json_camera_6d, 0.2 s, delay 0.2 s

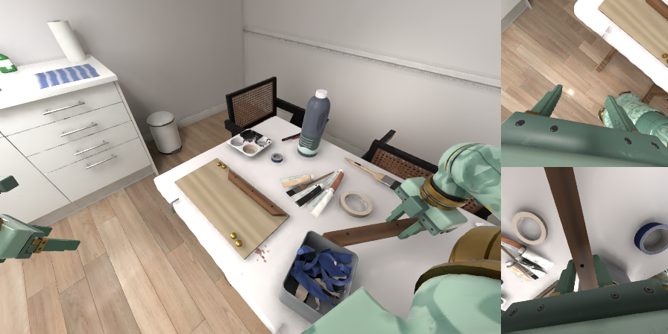R 358 144 491, -11 69 71, 22 72 -66, 32. L -429 158 450, 14 38 91, 94 25 -25, 80. Base. Head -29 44. Camera 1364, 0 -72 -69
{"right": {"position": [0.358, 0.144, 0.491], "rotation": [0.969, -0.084, 0.233, 0.221, 0.715, -0.663], "gripper": 0.032}, "left": {"position": [-0.429, 0.158, 0.450], "rotation": [0.323, -0.889, 0.325, 0.936, 0.248, -0.250], "gripper": 0.080}, "base": [0.000, 0.000, 0.000], "head": [-0.498, 0.764]}

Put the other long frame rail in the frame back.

{"right": {"position": [0.428, 0.202, 0.443], "rotation": [0.971, 0.228, -0.071, -0.213, 0.690, -0.692], "gripper": 0.000}, "left": {"position": [-0.429, 0.157, 0.450], "rotation": [0.323, -0.889, 0.325, 0.936, 0.248, -0.249], "gripper": 0.080}, "base": [0.000, 0.000, 0.000], "head": [-0.499, 0.764]}
